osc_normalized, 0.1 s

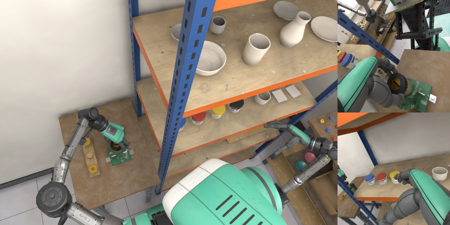R 210 -406 1137, 18 80 -56, 98 -14 12, 96, tips 15 -12 123, 21 106 124, 4 106 125, -13 107 122, -28 104 102. L 462 187 972, 1 0 -100, 65 76 0, 51, tips 16 -13 125, 25 -78 125, 6 -79 125, -10 -42 56, -22 -42 51. Camera 29 196 2058, 41 -24 -88, -36 -93 8

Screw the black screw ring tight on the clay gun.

[0.000, 0.000, 0.000, 0.000, 0.000, 0.000, -1.00, 0.000, 0.000, 0.000, 0.000, 0.000, 0.000, 0.000, 0.000, 0.000, 0.000, 0.000, 0.000, 0.000, 0.000, 0.000, 0.001, 0.001, -0.003, -0.005, 0.001, -0.293, 0.26, 0.000, 0.031, 0.004, 0.001, -0.016, 0.001, 0.001, -0.016, 0.006, 0.000, 0.000, 0.000, 0.000, 0.000, 0.000]
